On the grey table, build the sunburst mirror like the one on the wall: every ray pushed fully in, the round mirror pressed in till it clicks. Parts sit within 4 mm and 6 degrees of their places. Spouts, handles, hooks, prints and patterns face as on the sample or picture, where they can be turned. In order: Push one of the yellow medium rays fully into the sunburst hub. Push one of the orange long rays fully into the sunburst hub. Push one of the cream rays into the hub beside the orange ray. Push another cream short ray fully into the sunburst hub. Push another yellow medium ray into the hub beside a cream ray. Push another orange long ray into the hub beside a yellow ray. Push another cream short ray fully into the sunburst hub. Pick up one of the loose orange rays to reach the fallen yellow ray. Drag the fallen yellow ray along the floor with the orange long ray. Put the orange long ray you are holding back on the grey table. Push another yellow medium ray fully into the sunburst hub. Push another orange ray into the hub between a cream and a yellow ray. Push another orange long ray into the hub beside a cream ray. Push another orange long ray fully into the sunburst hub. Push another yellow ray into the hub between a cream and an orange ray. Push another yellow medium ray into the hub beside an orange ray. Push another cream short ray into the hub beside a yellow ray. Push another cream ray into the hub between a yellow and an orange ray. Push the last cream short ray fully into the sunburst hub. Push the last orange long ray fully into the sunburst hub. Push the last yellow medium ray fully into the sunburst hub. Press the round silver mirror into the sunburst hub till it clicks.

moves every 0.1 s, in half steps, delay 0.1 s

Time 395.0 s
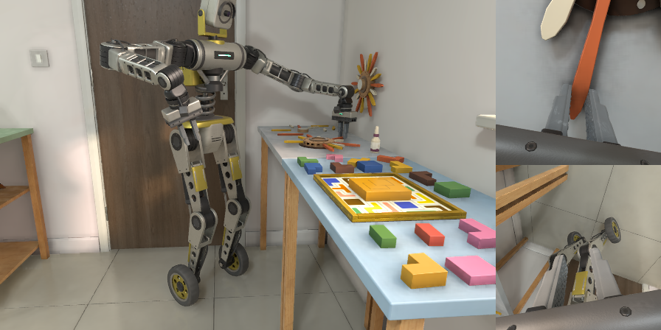C515 R457550526520592534419535454028e390483551 L615572667500600500439500579018e566508718

L478500476
L476500476
L476502476
L476502476495502503500
L476502474495502505500
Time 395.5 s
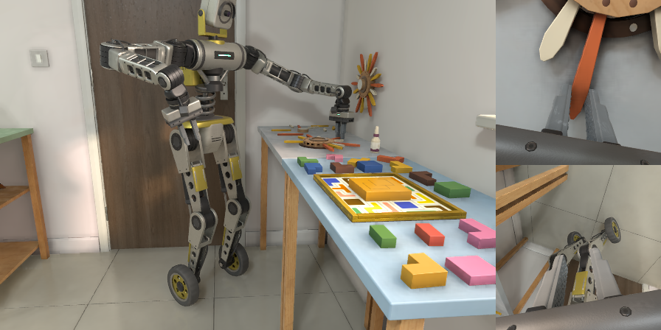C515 R457550527520592534419535454028e390483551 L611572664501600501439500579018e565509718

L476500474
L474500471
hold
hold
L486502486495502505500
L497502495498500502510
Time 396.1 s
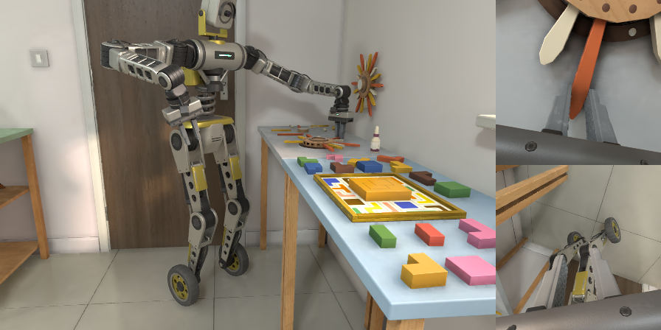C515 R457550527520592534418535454028e390483551 L611572663502600501439500579017e565509718

L498500498500500500507
hold
hold
R502500500 L502498502
L500490502
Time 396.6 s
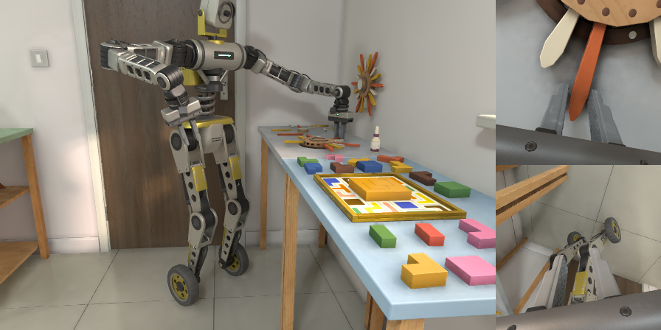C515 R457550526520592534418535454028e390483551 L610573662502600502439500579024e565509718

R498500500 L498482502
R498500500 L497472508500498500500
L492466521500496500508
L485474542498492502500
L477488563498486502500
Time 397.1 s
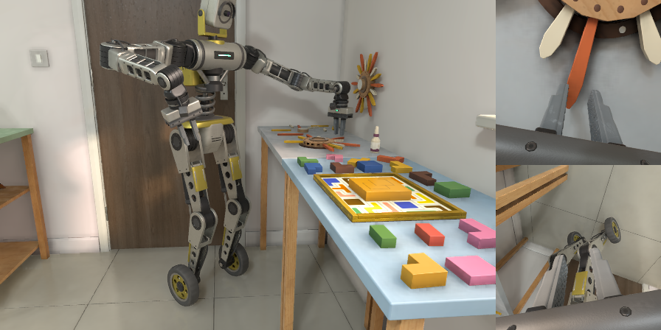C515 R457550526520592534419535454028e390483551 L609567665502600501438500578027e565507722

L468496584500480500500
L464500595500476500500
L461500601500474502500
L460500603500472502500
L460500603500470500500
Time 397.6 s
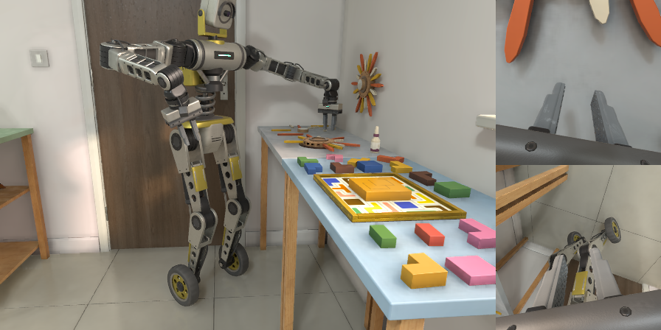C515 R457550526520592534419535454028e390483551 L601565687501600501424500565032e558494743

L460500603500470500500
L460500603500470502500
L462500603500470502500
L462498603500470500500
L462498603498470500500e466432507
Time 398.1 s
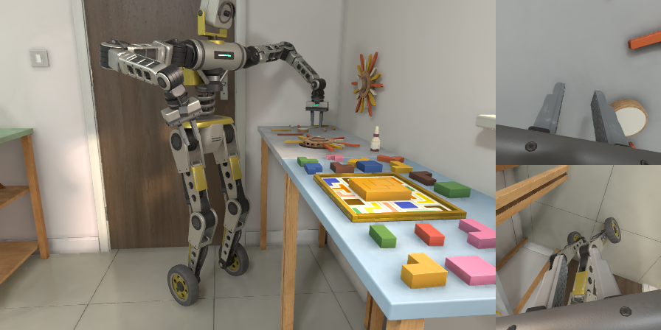C515 R457550526520592534419535454028e390483551 L591565716500600501409500541032e549465753

L463500601498470500500e466450508
L463502601500472502500e468464509
L463504597502476502500
L467508590500480500500
L472514570500484500500
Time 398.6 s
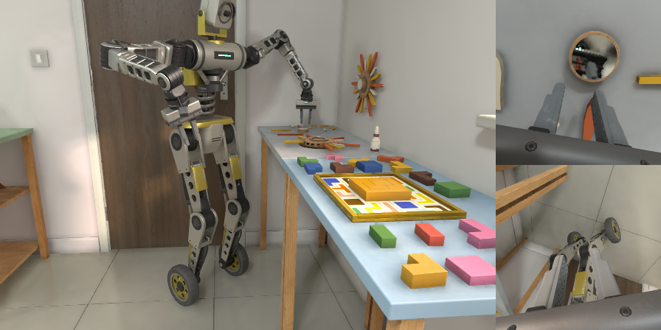C515 R457550526520592534419535454028e390484551 L580566743500600500401500515032e541451755

L479518551500488500500
L489518529
L496512513
hold
hold
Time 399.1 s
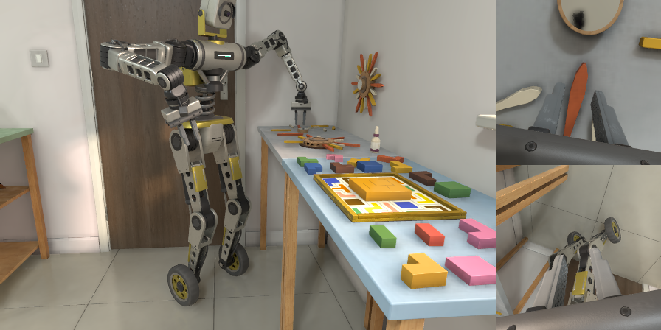C515 R457550526520592534419535454028e390484551 L576570755500600499400500506032e539452757

hold
L500514500502498500500
L500526500
L502526500
L500518502
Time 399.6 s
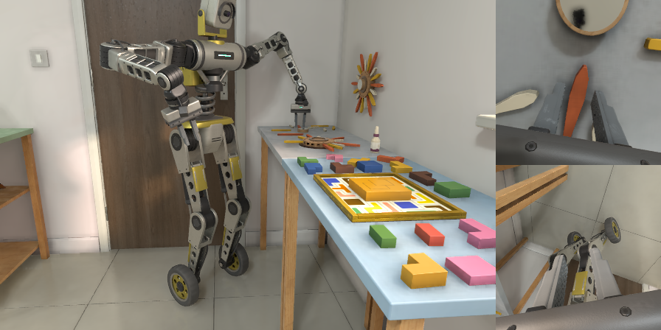C515 R457550526520592534419535454028e390484551 L576573756500600500400500505032e540454757

L500510502
hold
hold
L500500498500500502482
hold
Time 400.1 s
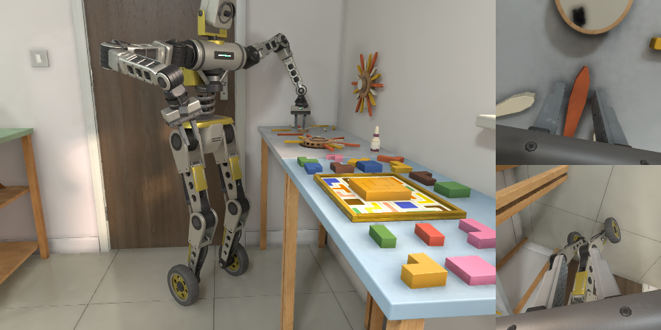C515 R457550526520592534419535454028e390484551 L576575756500600500400500505032e542456757

hold
hold
L498498500
L498490500
L500478500
L499464492
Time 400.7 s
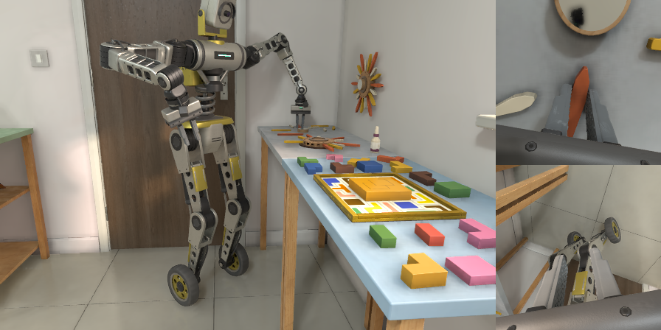C515 R457550526520592534419535454028e390484551 L576573756499600500400499505018e541456757

L496456477500502500500
L491466456500506500500e489468494
L487480435500510500500
L482492414498512500500
L480498401500514500500
